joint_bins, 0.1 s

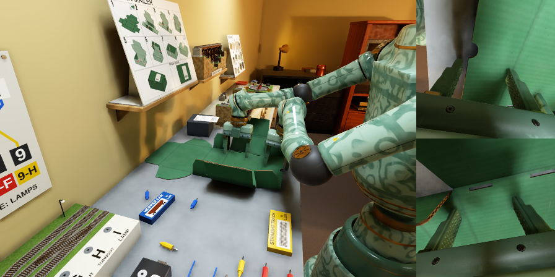R joints 63 15 -61 69 90 -107 -11, 552 -84 16, 0 12 -99, -100 1 0, 79. L joints 58 7 -78 99 89 -125 36, 388 -32 26, 11 0 -99, 99 -1 11, 66. Torso joints 313. Base. Camera 388 749 465, 29 -86 -42, -95 -33 1

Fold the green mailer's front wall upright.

128 128 128 128 128 128 128 184 128 128 127 130 122 129 129 153 128 128 128 128
